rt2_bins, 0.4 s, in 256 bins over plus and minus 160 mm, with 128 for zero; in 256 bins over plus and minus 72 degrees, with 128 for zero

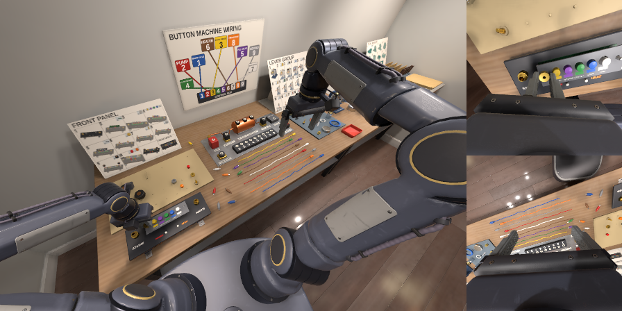R 381 -366 355, 0 0 -100, 0 100 0, 110. L 333 236 83, 0 0 -100, -10 -100 0, 21. Base. Camera 46 -24 704, 62 -20 -75, -31 -95 0

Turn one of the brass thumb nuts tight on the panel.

0 128 128 128 128 128 128 0 128 128 128 128 128 130 172 128 128 128
